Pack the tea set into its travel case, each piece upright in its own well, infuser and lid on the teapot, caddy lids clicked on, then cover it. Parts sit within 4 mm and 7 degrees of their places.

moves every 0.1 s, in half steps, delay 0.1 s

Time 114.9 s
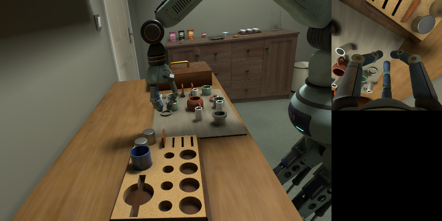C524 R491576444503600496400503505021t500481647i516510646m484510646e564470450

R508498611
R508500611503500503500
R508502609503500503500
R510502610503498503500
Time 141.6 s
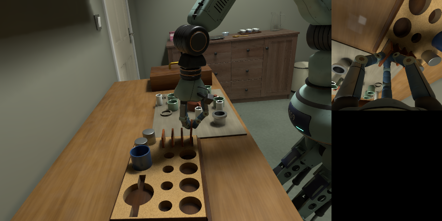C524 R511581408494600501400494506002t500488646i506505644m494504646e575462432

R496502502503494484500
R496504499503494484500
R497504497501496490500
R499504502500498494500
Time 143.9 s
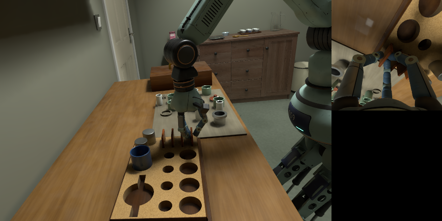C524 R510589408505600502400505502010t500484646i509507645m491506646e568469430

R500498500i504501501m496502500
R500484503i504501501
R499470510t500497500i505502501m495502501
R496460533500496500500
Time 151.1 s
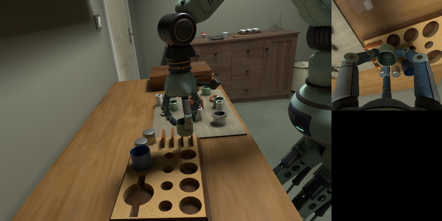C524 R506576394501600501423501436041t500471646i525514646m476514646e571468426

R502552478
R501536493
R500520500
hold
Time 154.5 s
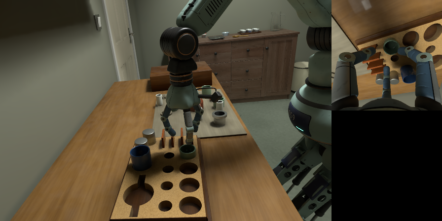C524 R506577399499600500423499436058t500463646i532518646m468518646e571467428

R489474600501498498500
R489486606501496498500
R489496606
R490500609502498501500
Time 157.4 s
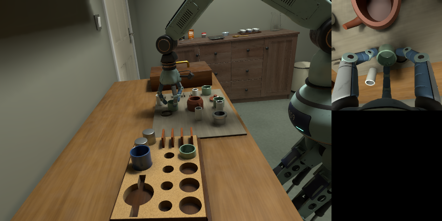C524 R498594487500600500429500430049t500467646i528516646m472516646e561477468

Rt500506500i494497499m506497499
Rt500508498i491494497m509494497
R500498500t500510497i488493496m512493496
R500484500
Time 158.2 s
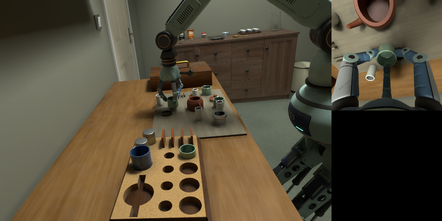C524 R498587484500600500429500430042t500470646i525514646m475515646e565471464

R506458409
R507466401
R507470399
R507476401
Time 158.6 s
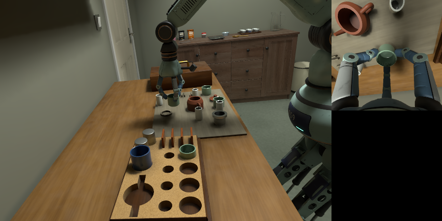C524 R499579464500600501429500430042t500470646i525514646m475515646e569465454

R505476400
R507480399
R508482397
R508486397
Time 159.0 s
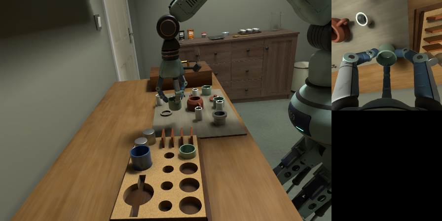C524 R501574442500600501429501430042t500470646i525514646m475515646e572462445

R507488399
R507490399
R507492399
R508496397
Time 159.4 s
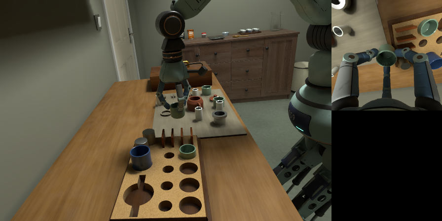C524 R502571419500600501429501430042t500470646i525514646m475515646e573463436

R508500397
R508504397
R507510399498498499500
R507520401
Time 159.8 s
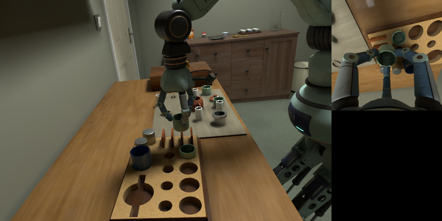C524 R504571397500600501429501430042t500470646i525514646m475515646e572467426

R506530406
R506540424
R505544447
R503540471
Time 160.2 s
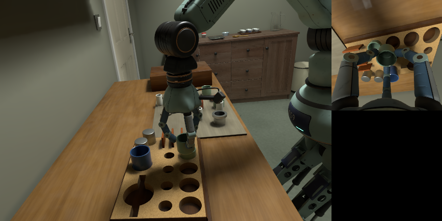C524 R505579378501600501429501430042t500470646i525514646m475515646e568475417

R500532487
R500518497
hold
hold
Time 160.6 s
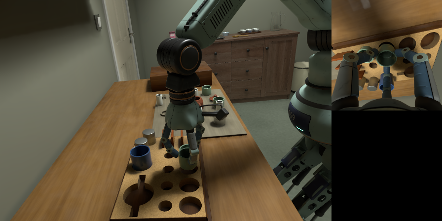C524 R505584375501600501429501429042t500470646i525514646m475515646e567477415

hold
R499504502499500502500
R499508502497500503500
R502512501
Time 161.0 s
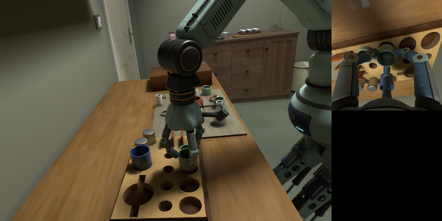C524 R505585376499600500429499429042t500470646i525514646m475515646e567477415

R500518500
R500522500
R500522500
R500518500
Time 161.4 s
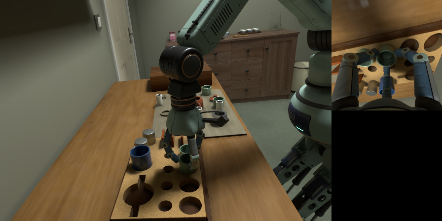C524 R505590376499600499429499429042t500470646i525514646m475515646e566479415

R500514500
R500508500
hold
R500500500
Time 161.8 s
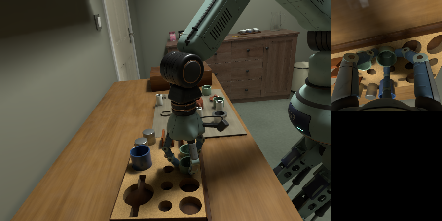C524 R505592376499600499429499429042t500470646i525514646m475515646e565480414

hold
Rt500506498i491496497m508495497
Rt500502499i497499499m503498499
Rt500499500i501500500m499501500
Rt500497500i503501500m497502500
Rt500497500i503501500
Ri502501500
R500498500t500497500i504502500m496502500
R502486501t500497500i504502500
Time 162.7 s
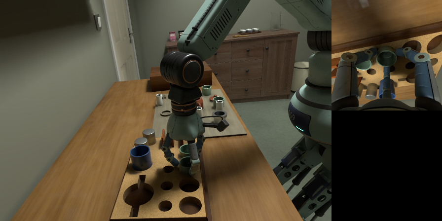C524 R505591376499600499429499429050t500466646i528516646m472516646e565480414

R500470506i503502501m497502501
R505452522
R511442543t500499501
R516444568498502499500m499500500
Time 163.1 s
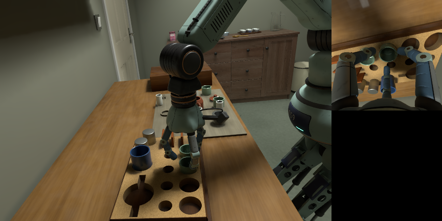C524 R506584379499600499429499429057t500464646i532518647m468519647e569473419

R519456586t500498501i502501500m498501500
R521468596501504498500t500498500
R523476600
R523484600503502500500
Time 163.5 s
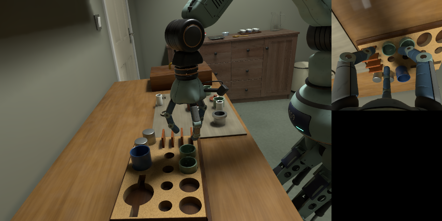C524 R511575398499600499428499431061t500462647i533519647m467519647e576462430

R523488603503504500500
R523492603
R525496601501502498500
R525500601501502498500
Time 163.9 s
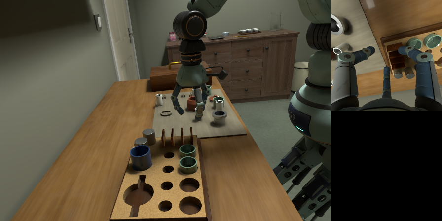C524 R516573420499600499426499433062t500461647i534519647m467519647e582455440

R522500602500504500500
R523502603
R525506604503504500500
R525508604
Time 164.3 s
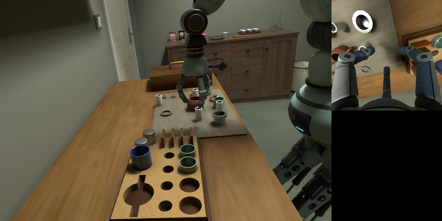C524 R521573442499600499425499434062t500461647i534519647m467519647e586452448

R523508603503502500500
R525508601501504498500
R523510600
R525512601503502500500
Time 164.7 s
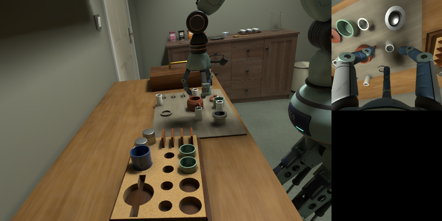C524 R527575465500600499423499436062t500461647i534519647m467519647e587452456

R525514601503504500500
R525514601
R523516600503502500500
R523516600503504500500
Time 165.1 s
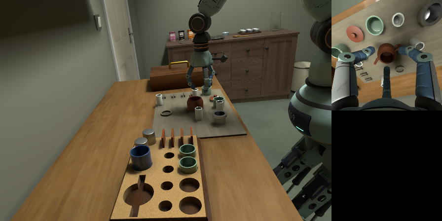C524 R532578487500600499422499438062t500461647i534519647m467519647e586453464

R525518601
R525520601
R523522597502502501500
R522524589503504500500
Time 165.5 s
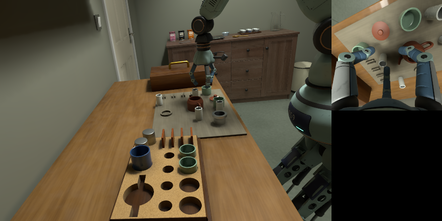C524 R537582509500600499421500439062t500461647i534519647m467519647e584457475

R520522579
R514520558
R507518535
R503510515
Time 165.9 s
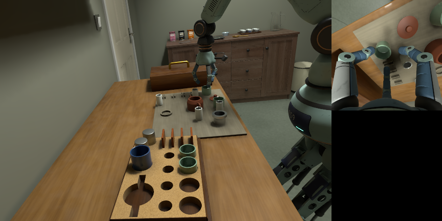C524 R541587524500600500420500440062t500461647i534519647m467519647e583461483

hold
hold
hold
hold
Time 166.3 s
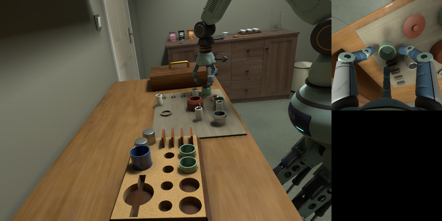C524 R541588525500600501420500440062t500461647i534519647m467519647e583462483

R501510498
R500520497
R498524499
R500522500t500506500i494497500m505497500
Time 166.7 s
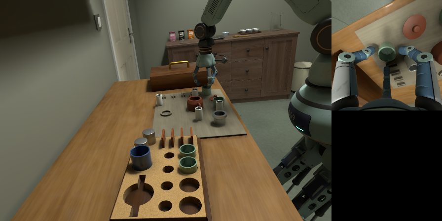C524 R541590525500600501420500440062t500461647i534519647m467519647e581463484

R500518500t500502500i498499500m502499500
R500514500t500505498i493496498m507496498
R500508500t500505500i495497500m504497500
hold
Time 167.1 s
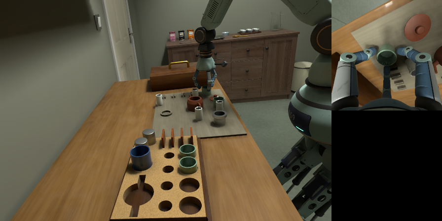C524 R541594525500600501420500440051t500466646i529516646m471517646e580465485

Rt500503501i497498501m503498501
Rt500501500i499500500m501500500
R500498500t500504499i495497498m505497498
R498486499t500508497i490494496m510495496
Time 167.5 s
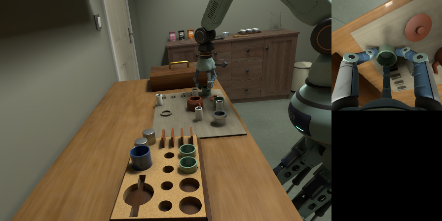C524 R541594525500600501420500440046t500469647i526515647m473515647e580465485

R500470494t500510496i487493495m512493495
R495450478t500509497
R491434458
R486432436i489493496
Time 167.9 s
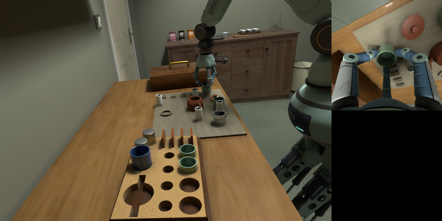C524 R540586521500600501420500440043t500471646i525515646m474514646e584459479

R482442419498502499500
R479450410
R479456404
R477464403499500502500
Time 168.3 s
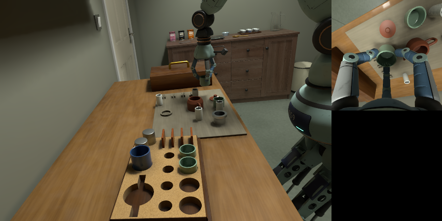C524 R537574504500600501419501441043t500470646i524515646m474514646e590451467

R477468400
R475472399
R477476397
R477480397
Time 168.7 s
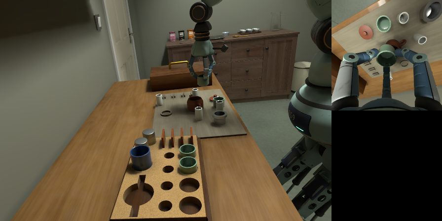C524 R532567482500600501419501441043t500471646i524515646m474514646e594448458

R477482397498502499500
R477486397i490492495m512495496
R478488395
R477488397
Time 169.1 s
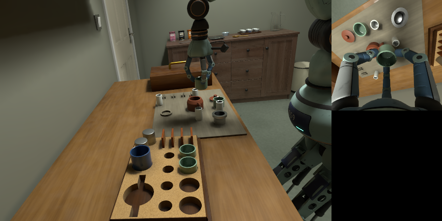C524 R527563459500600502419501442043t500470646i525514646m474515646e594447451

R476490394
R476494394
R476496394
R476498394497502500500
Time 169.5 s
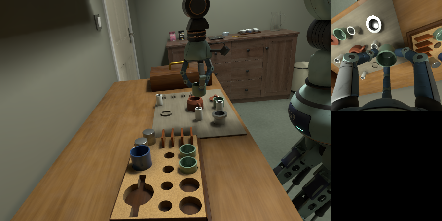C524 R522561436500600502419501442043t500470646i525514646m475515646e591449445

R478500395
R478502398
R478506395
R476508394
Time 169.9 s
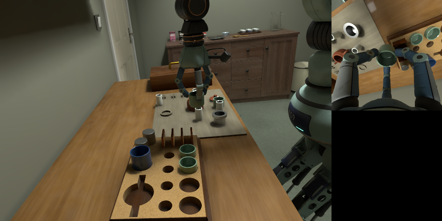C524 R516561414500600501418501443043t500470646i525514646m475515646e584454436

R477510397
R478516398i489494496m510494496
R478520398
R478524398500502500500
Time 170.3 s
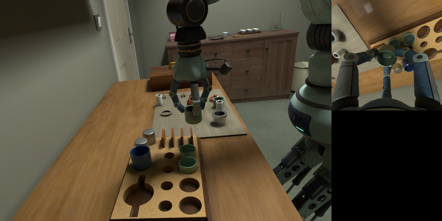C524 R511564391500600501418501443043t500470646i525514646m475515646e577462425

R478530401
R479540404
R481548411
R485556430
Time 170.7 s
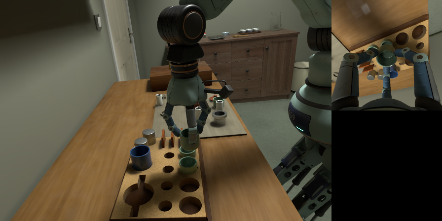C524 R507571370501600502418502444043t500470646i525514646m474514646e570476412

R490560453
R493550474
R496536489
R498518499
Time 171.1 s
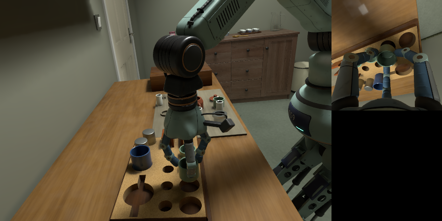C524 R504583360501600502418501443043t500470646i525514646m474514646e566485407

hold
R500500500
hold
hold
R500502500
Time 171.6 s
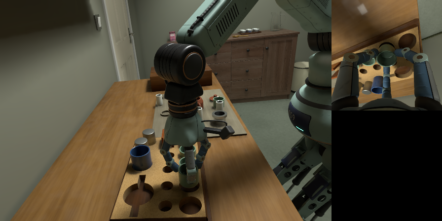C524 R504584360500600501418501443043t500470646i525514646m474514646e566485407

R500506500
R500514500
R500518500
R500522500
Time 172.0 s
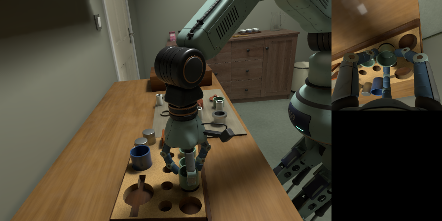C524 R504587360500600501418501443043t500470646i525514646m474514646e566486406

R500522500
R500520500
R500514500
R500508500
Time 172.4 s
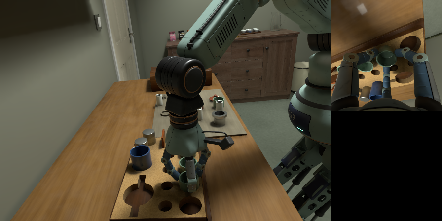C524 R504591360500600501418501443043t500470646i525514646m474514646e565488405

hold
hold
Rt500504498i495496498m506497498
Rt500501500i499500500m501500500
Rt500498500i502501500m498501500
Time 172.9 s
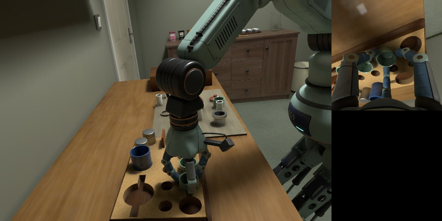C524 R504591360500600501418501443045t500469646i526515646m474515646e565488405

Rt500497500i503502500m497502500
hold
Ri502501500
R502492501t500497500i504502500m497502500
R500478503t500497500
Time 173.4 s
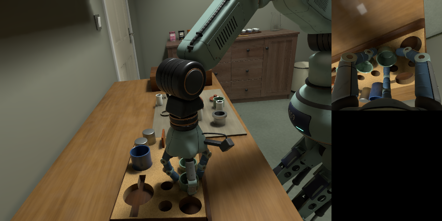C524 R504591360500600501418501443050t500467646i529516646m471517646e565488406

R503458513
R510442529498498499500t500498501m499501501
R519436552498496499500
R526444574500494500500
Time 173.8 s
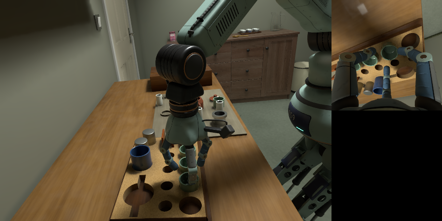C524 R506581364500600501418501442057t500463647i532518646m468518646e569478411

R531456588500494500500t500498500i502501501m498501500
R533468595501494498500
R533478598501492498500
R534484599501492498500i501501500
